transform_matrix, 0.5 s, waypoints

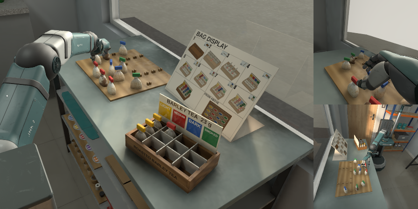R 730 -488 127, 54 2 -84, 38 -90 22, 38, tips 15 20 124, 21 74 125, 4 74 125. Base. Camera -340 -110 642, 68 -46 -57, -53 -85 5
matrix: 0.749 0.379 0.543 0.730 0.438 -0.899 0.023 -0.488 0.497 0.220 -0.839 0.127; gripper: 0.038; thumb: 0.015 0.020 0.124; index: 0.021 0.074 0.125; middle: 0.004 0.074 0.125
base: 0.000 0.000 0.000

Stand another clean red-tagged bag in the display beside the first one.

matrix: 0.739 0.394 0.547 0.751 0.452 -0.892 0.031 -0.485 0.500 0.224 -0.837 0.089; gripper: 0.039
